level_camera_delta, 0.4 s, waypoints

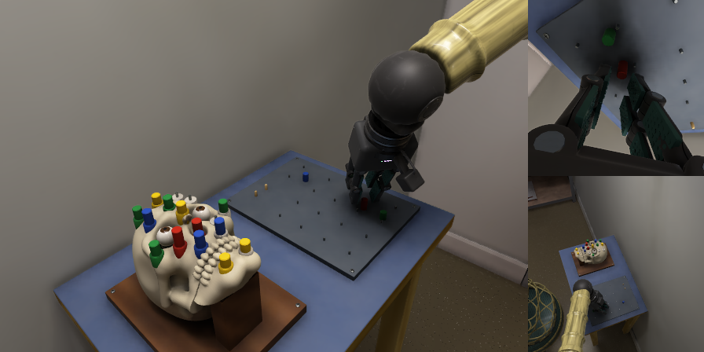R 154 374 538, -4 90 43, -100 0 -9, 23. Camera 414, -3 54 84, 100 5 0

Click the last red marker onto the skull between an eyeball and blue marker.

R500500500500501500477
